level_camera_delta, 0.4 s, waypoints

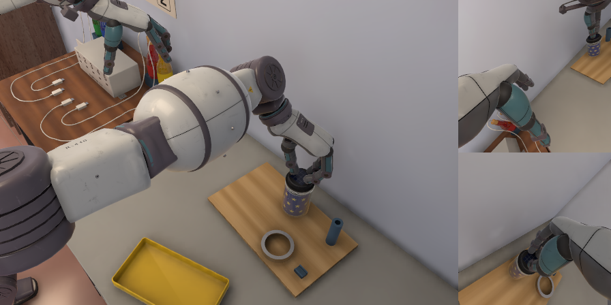R 161 655 549, -1 100 1, 92 1 -39, 14, tips 21 41 153, 34 75 155, 9 75 155. L -222 534 790, 0 100 0, -92 0 -39, 119, tips 21 14 152, 30 -130 154, 6 -130 154. Camera 809, 0 74 68, 100 0 0

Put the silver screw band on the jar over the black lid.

R499497499500499500499t500499500i500500500m500501500 L503501496498499499500
